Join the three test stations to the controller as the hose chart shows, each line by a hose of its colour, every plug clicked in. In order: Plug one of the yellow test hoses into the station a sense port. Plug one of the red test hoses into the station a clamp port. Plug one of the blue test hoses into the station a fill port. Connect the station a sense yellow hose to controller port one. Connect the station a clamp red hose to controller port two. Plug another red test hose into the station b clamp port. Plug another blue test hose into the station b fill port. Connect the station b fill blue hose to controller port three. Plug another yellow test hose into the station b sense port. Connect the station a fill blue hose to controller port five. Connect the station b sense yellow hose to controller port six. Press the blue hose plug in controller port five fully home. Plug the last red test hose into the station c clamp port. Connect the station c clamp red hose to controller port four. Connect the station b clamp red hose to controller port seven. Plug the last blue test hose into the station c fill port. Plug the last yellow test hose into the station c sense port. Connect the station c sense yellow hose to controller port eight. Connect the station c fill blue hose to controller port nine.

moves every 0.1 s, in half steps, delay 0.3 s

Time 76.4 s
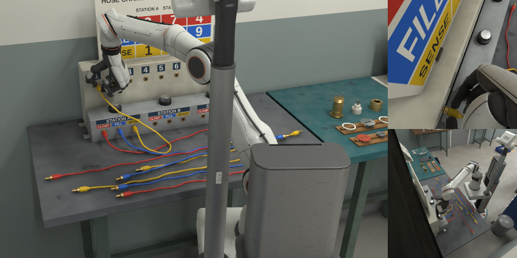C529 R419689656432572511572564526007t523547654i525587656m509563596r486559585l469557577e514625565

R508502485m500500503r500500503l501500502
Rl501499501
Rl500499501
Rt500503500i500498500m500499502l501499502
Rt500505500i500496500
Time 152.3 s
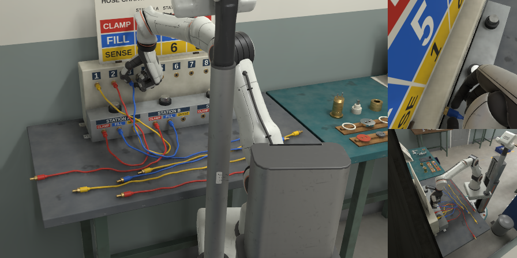C529 R446689668432572512572564528007t521547654i525588657m509564589r486561579l469559572e528617563

Rt501500500m500502505r500500505
Rm500501503r500500503l501500502
R503496497m500501502r500500503l501500502
R512488492l501500502
R524482485t500499500r500499502l500500503
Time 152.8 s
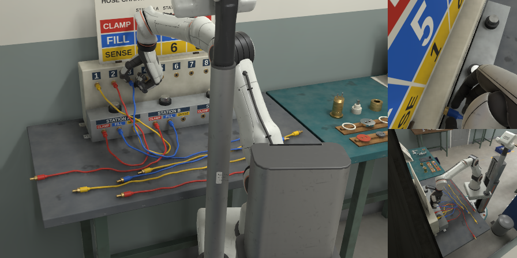C529 R446689668432572512572564528007t524546655i525588657m509561603r486558589l469556580e528617563

R541478474500506497500
R553484467500512494500r500499501
R566500460502522490500l501499501
R575518458504530486500i499501500
R577526457501534483500
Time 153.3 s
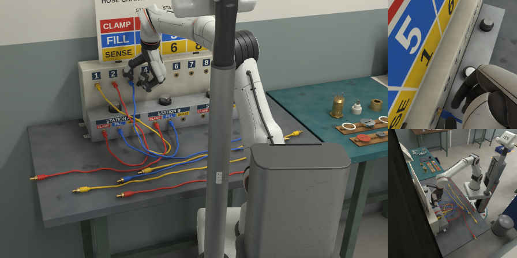C529 R451686665432572513573563527008t524545654i525588657m509562605r486557593l469556584e531614560

R575526455501534483500
R577528457500536482500
R577528457498536483500t500499500
R575530461495536483500
R575530461495536483500
